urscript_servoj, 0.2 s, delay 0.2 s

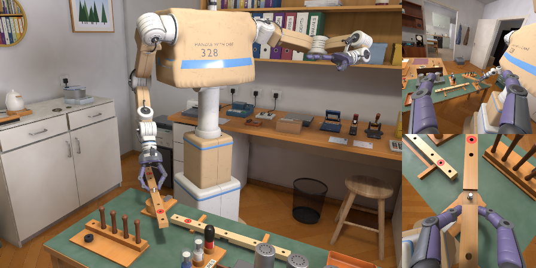R joints -46 -5 13 104 -4 -24 97, 171 -356 92, 56 -15 -82, -26 -96 0, 23, tips 0 -19 145, 0 21 146. L joints 53 64 -38 76 -84 65 122, 373 294 557, 2 -100 -7, -97 -3 22, 126, tips 0 75 146, 0 -74 147. Torso joints 716. Base. Camera 1134 -741 666, -80 50 -33, 52 85 1
servoj([-0.7946, -0.0830, 0.2295, 1.8212, -0.0671, -0.4129, 1.6998]) # right
rq_move(208) # right
set_thumb([0.000, -0.019, 0.145]) # right
set_index([0.000, 0.021, 0.146]) # right
servoj([0.9284, 1.1114, -0.6605, 1.3216, -1.4593, 1.1388, 2.1289]) # left
rq_move(0) # left
set_thumb([0.000, 0.075, 0.146]) # left
set_index([0.000, -0.074, 0.147]) # left
set_torso([0.716])
set_base([0.000, 0.000, 0.0000])

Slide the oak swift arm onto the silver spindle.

servoj([-0.7796, -0.0811, 0.2295, 1.7857, -0.0652, -0.3912, 1.6961]) # right
rq_move(238) # right
set_thumb([0.000, 0.007, 0.133]) # right
set_index([0.000, -0.020, 0.123]) # right
set_base([0.000, 0.000, 0.0002])
